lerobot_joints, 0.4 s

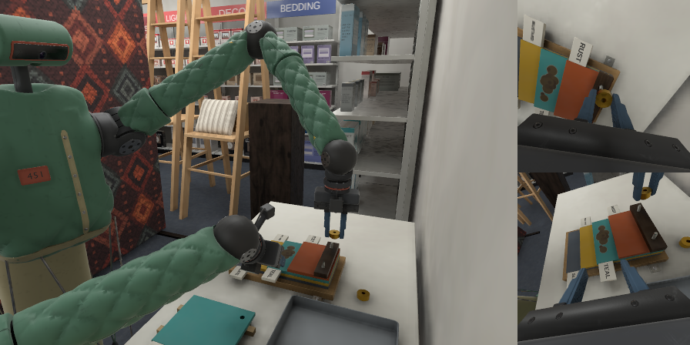R joints 71 18 -77 97 -80 56 -38, 690 250 96, -22 73 -64, 96 28 0, 60. L joints -42 139 15 103 -57 51 142, 761 447 108, 0 0 -100, 90 44 0, 27. Torso joints 640. Camera 1125 -296 530, -61 73 -30, 77 64 -1
{"right_j1.pos": 70.6, "right_j2.pos": 18.1, "right_j3.pos": -76.9, "right_j4.pos": 97.2, "right_j5.pos": -79.8, "right_j6.pos": 56.4, "right_j7.pos": -37.6, "right_grip.pos": 54, "left_j1.pos": -42.2, "left_j2.pos": 139.0, "left_j3.pos": 15.3, "left_j4.pos": 102.5, "left_j5.pos": -56.8, "left_j6.pos": 50.7, "left_j7.pos": 142.1, "left_grip.pos": 24, "t1.pos": 639.7}

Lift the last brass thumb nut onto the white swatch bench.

{"right_j1.pos": 70.6, "right_j2.pos": 18.1, "right_j3.pos": -76.8, "right_j4.pos": 97.2, "right_j5.pos": -79.7, "right_j6.pos": 56.5, "right_j7.pos": -37.7, "right_grip.pos": 54, "left_j1.pos": -49.7, "left_j2.pos": 134.7, "left_j3.pos": 26.2, "left_j4.pos": 94.0, "left_j5.pos": -61.4, "left_j6.pos": 58.9, "left_j7.pos": 110.6, "left_grip.pos": 1, "t1.pos": 639.8}
